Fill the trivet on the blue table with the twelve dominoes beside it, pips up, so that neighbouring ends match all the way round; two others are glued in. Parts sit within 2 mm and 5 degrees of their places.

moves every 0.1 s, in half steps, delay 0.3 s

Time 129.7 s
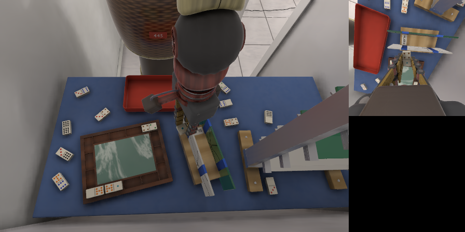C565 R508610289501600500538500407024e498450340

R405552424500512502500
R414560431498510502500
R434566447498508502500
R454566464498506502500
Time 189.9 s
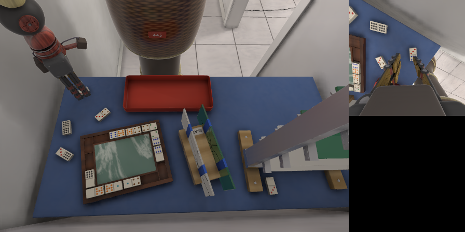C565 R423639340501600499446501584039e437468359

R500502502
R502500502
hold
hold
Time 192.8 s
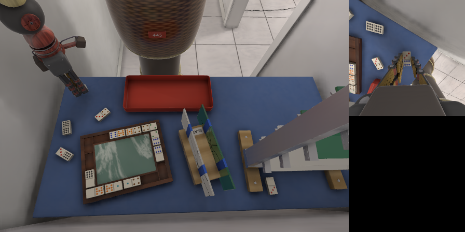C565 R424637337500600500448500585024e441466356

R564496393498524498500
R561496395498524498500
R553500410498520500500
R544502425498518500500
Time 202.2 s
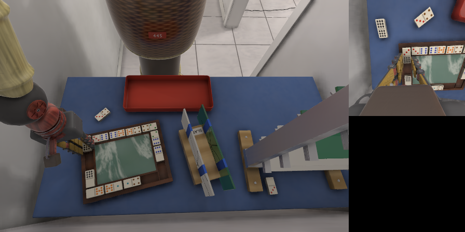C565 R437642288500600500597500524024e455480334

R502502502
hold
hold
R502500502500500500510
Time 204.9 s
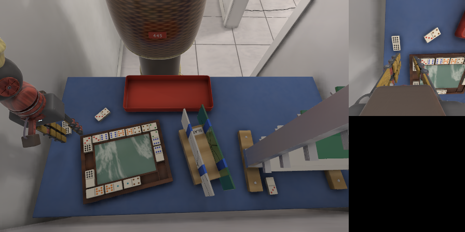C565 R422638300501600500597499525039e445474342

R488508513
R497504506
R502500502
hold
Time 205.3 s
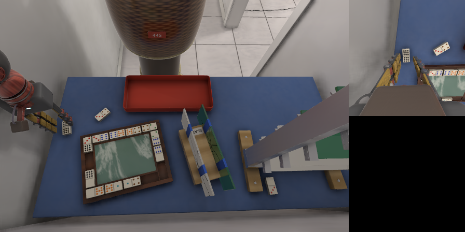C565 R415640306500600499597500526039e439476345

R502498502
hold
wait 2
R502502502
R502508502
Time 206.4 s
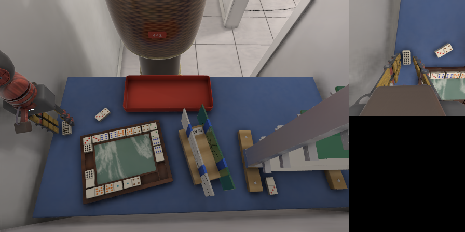C565 R415644306500600500597500526039e439479344

R502502502
hold
hold
hold
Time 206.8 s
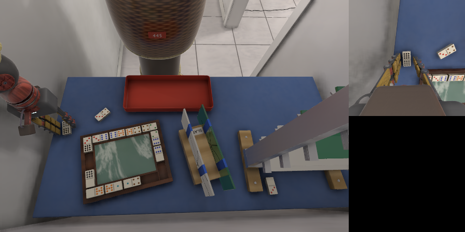C565 R415647306500600500597500526037e438481343

hold
R502490502
R502482502
R502470500500500500490
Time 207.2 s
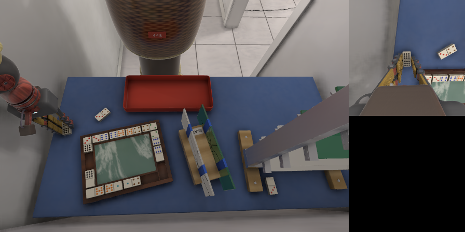C565 R415647306500600500597500526024e438481343

R506464497
R516460486
R528460471
R546466451
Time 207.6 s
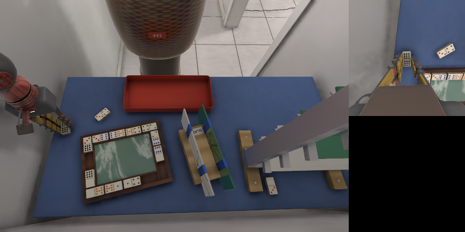C565 R415643306500600500597500526024e439478344

R561474433500502500500
R572484422
R577492419
R570498426498502498500
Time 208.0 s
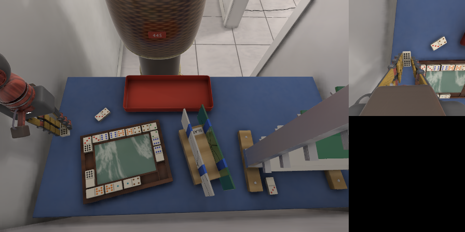C565 R423636296500600500597500526024e447474341

R558502439
R539506459
R525510477
R511510491
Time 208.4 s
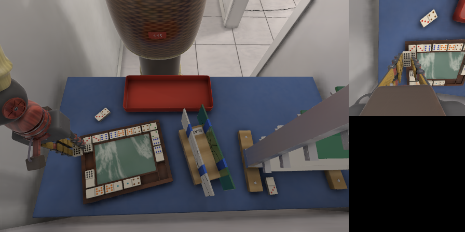C565 R436636282500600500597500524024e456477334

R504512500
R500508500
R502506502
hold
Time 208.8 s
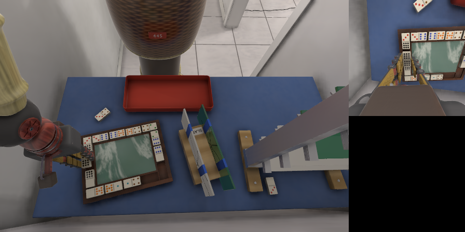C565 R440638278501600500597500524024e458480331

R502498502
hold
hold
R502500502
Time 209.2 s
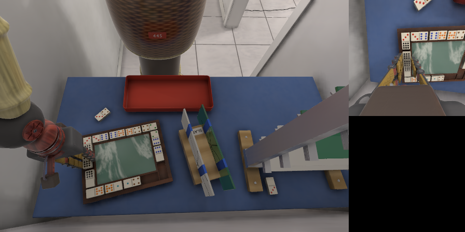C565 R440640278501600500597500524024e458481331

R502504502
R502508502
R502508502
R502508502500502502500
R502506502
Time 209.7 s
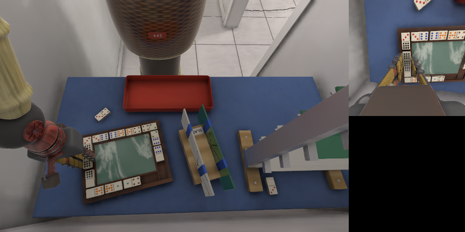C565 R440641277501600500597500524024e458482331

R502504502
R502502502
R502500502
hold
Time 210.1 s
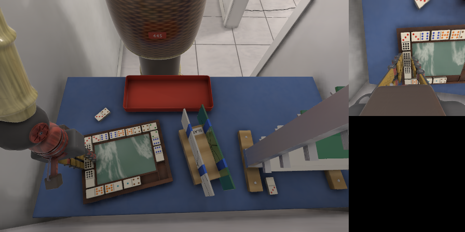C565 R440643277500600500597500524024e458484330

R502498502
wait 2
R502498502500500500510
R502498502500500500508
hold
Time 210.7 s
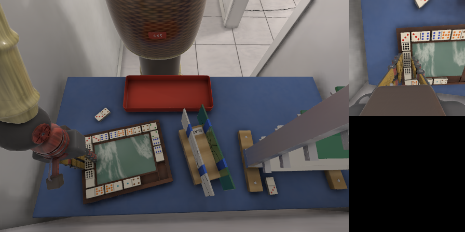C565 R440644277500600500597500524024e458484330

hold
hold
hold
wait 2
R502494502
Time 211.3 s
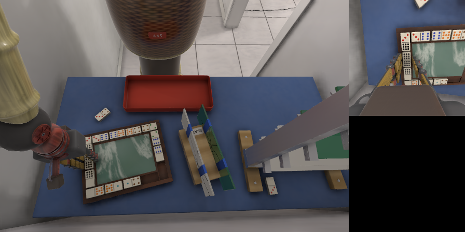C565 R440644277500600500597500523032e458484330

R502490502
R506482501500498498500
R512472498498494498500
R531454492499488496500
R552438486499480492500
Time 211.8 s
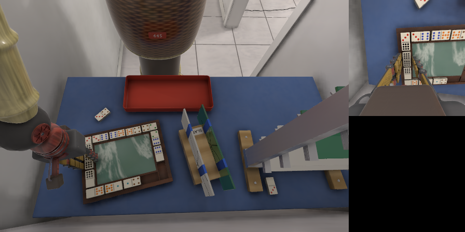C565 R440643277500600500597500524032e458483330

R577430477498472486500
R598432474496466483500
R610442471494462481500
R616450472494460481500
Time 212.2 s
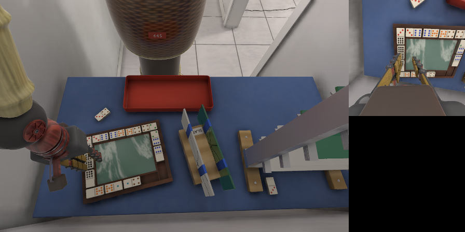C565 R450632274506600499593495536032e462475332

R618456472493460479500
R623460471491462479500
R623464471491462479500
R622468475489460478500
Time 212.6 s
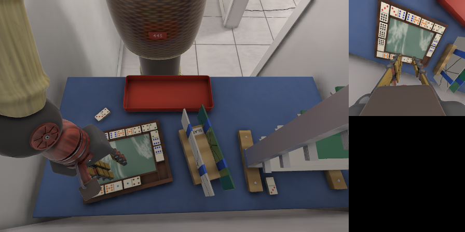C565 R472622268518598498579486560032e472470333

R624472475487460478500
R624476475487462478500
R624482475485462478500
R624486477483462478500
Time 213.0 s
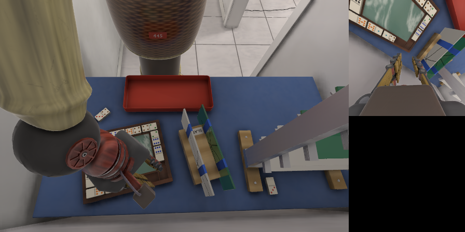C565 R497616262532595498557483580032e481469332

R624494479483464478500
R621500481483466478500
R615512484482468480500
R608520487480470479500
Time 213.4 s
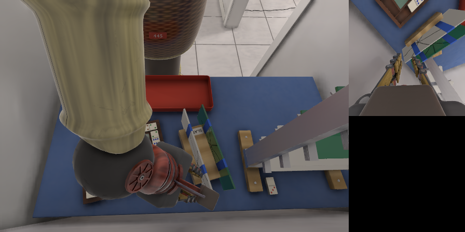C565 R523614257545589498532486594032e490473330

R602530492482472482500
R597536496482474482500
R591542497484476482500
R587546501484478484500
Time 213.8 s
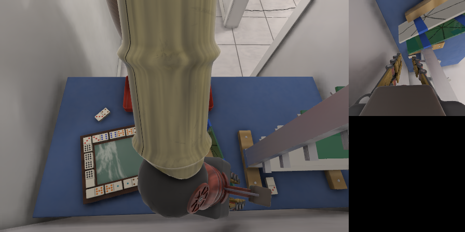C565 R548619254557582500507495600032e499483326

R580550502486480484500
R574550503486484486500
R566550506488486486500
R560544505489488489500
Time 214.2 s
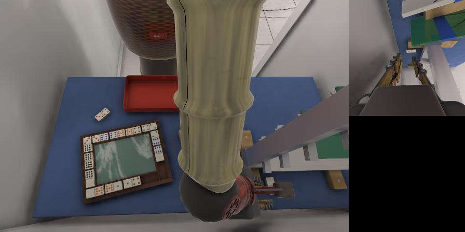C565 R564627253565576501493504600032e506496323

R548538506493490491500
R536530504495494495500
R522520505496496498500
R514510504496498498500
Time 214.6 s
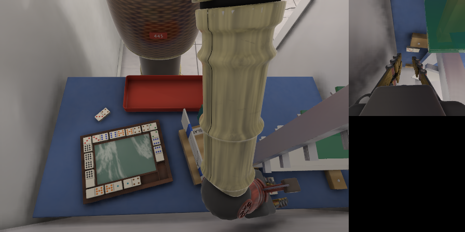C565 R576637254570571503484512598032e512509322

R506502503
R502500502
hold
hold
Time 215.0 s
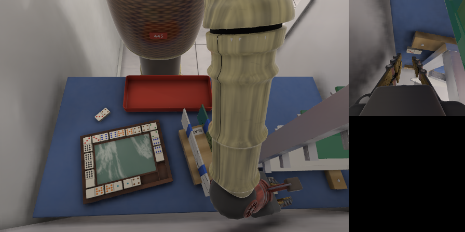C565 R580640254571570503482514597032e514513321

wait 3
R496496503
R494496503
hold
hold
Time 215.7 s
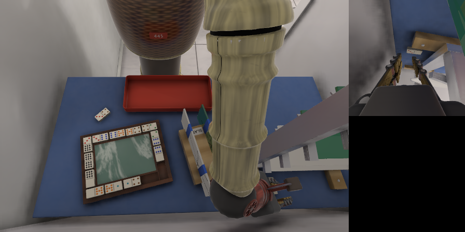C565 R580641254571570503482514597032e514513321

hold
R498498502
R496502501500498498500
R494504503500498496500
R491506505501496494530
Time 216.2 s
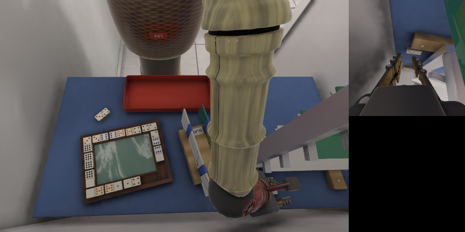C565 R580641254571570503482514597032e513513321

R491506509501494494500
R493506511500492496500
R496500514500492496500
R496498516500492498500
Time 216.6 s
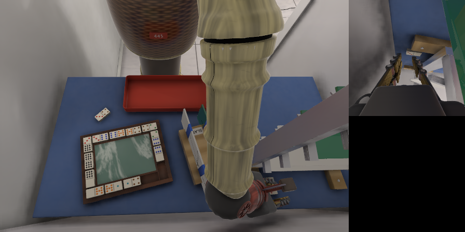C565 R579643255573568505480514597032e512517320

R496496516500492498500
R496496514498492498500
R499496512
R499496510500496500500
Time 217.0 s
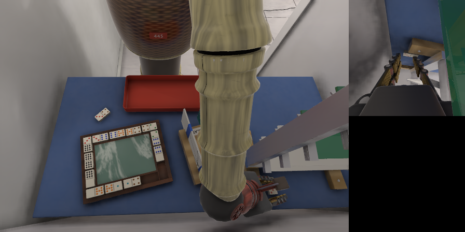C565 R578643257574567509475514596045e511519320

hold
R498496504500498500500
hold
hold
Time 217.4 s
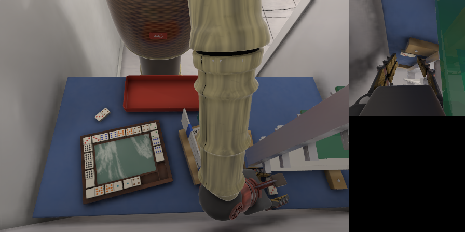C565 R578644259574567512472514595062e511519320

R502498502
R505500505
R509504505
R509506505
R510506503
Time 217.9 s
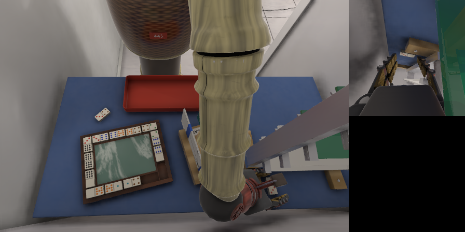C565 R578644259574566512471515595062e512519320

R508504503500500500477
R506500503
R503498504
hold
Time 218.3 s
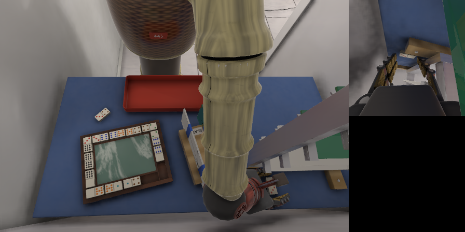C565 R581646259574567512471514595062e513521320

hold
R498496502
hold
hold
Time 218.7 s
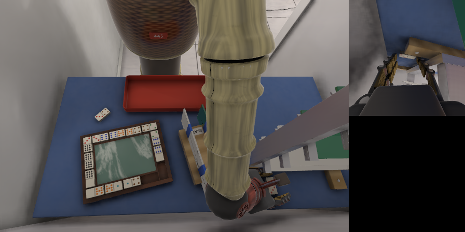C565 R581646259574567512471514595054e514522320

hold
hold
R498496502
hold
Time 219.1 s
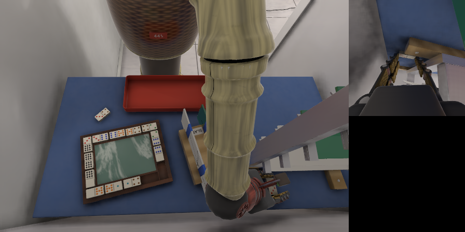C565 R581646259574567512471514595049e514522320

R496494498498500500500
R497492494496500500500
R498490488492500499500
R496488483488500501500
R492480481486500500500
R490470483486502500500
R483462488486502500500
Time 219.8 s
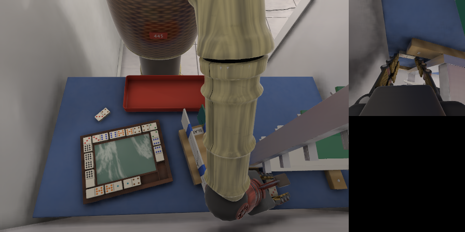C565 R581646257574567510471518594049e513521320

R477456491488502501500
R470450494492500501500
R466448498494500499500
R462446501
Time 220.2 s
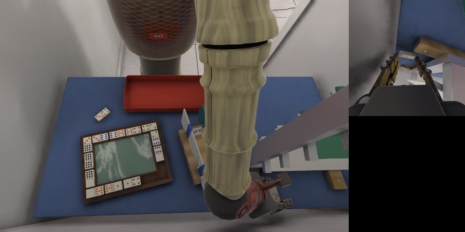C565 R579640254574568502472527592049e511514322

R457448505
R451446506
R440446511
R427440517504498500500
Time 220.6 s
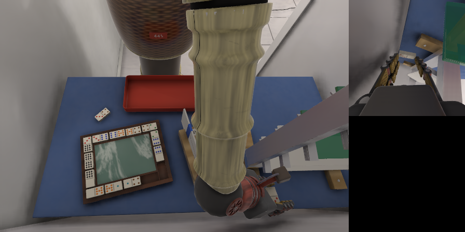C565 R572630253574568499473531591049e507504323

R414440526506498499500
R404444530508498499500
R397454534508496499500
R391468535510496499500
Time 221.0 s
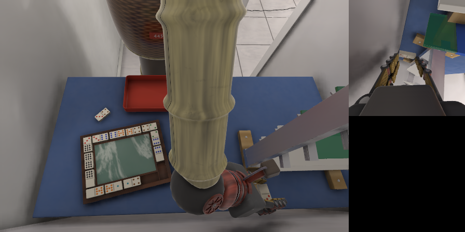C565 R559620255574568500472530591049e499492326

R384482538510494501500
R380498538508494501500
R381508536508494501500
R384524538508494501500
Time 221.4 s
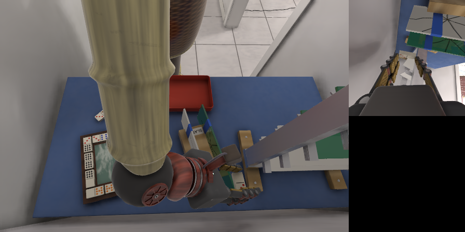C565 R538612262574567505471525593049e486485328

R387532536506494501500
R389542537506494501500
R389550537506496501500
R391556535506496501500
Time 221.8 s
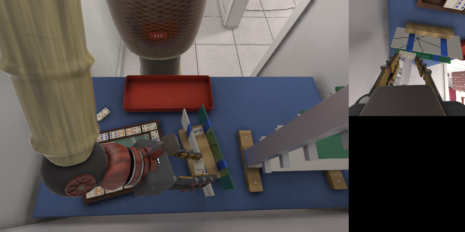C565 R515615269573567511468520592049e473488328

R395560533504494502500
R408564531504494502500
R420564528504496502500
R439554523502496502500
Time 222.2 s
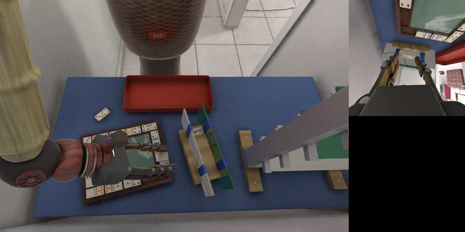C565 R492625276574566516465517592049e459498328

R458542515
R479528509500498502500
R491518505
R500510504
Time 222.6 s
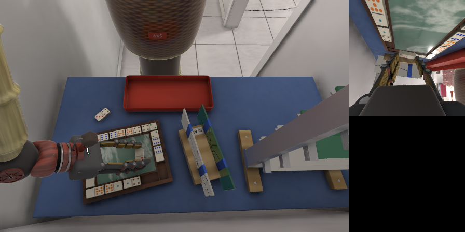C565 R477637281573566519462515591049e451509328

R502506502
R502502502
hold
hold
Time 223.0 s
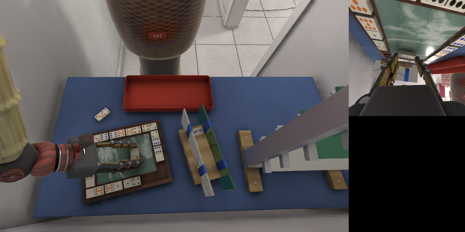C565 R475642281572566520462515591049e450512327

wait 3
R504498500
R506498501
hold
hold
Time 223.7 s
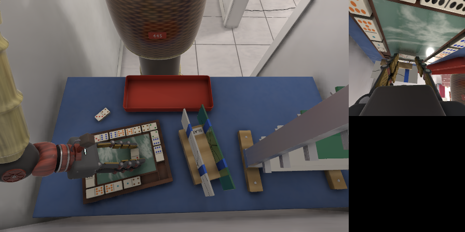C565 R475642281572566520462515591049e450512327

hold
R502496502500500500513
hold
hold
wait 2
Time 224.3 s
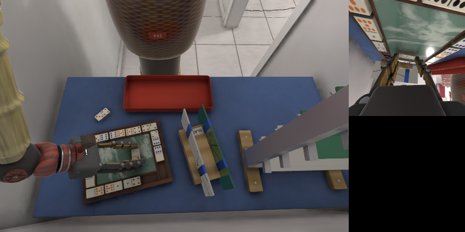C565 R475642281572566520462514591049e450513327

hold
hold
hold
R502492502
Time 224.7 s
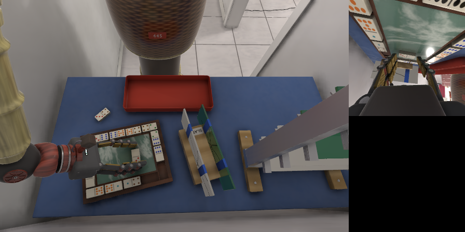C565 R475642281572566520462514591063e450513327

R501486504
R502478502498500502500e506494503
R500472502496496503477e507488507
R502472502487490506500
R502474502476480511500
R504484502466468518500
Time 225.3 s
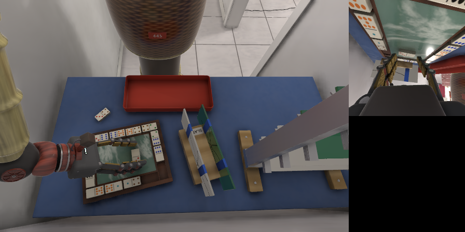C565 R475640281572567519461515591063e451509329

R504488500457458525500
R506496503454450531500
R504496500453444535500
R504498500457440535500
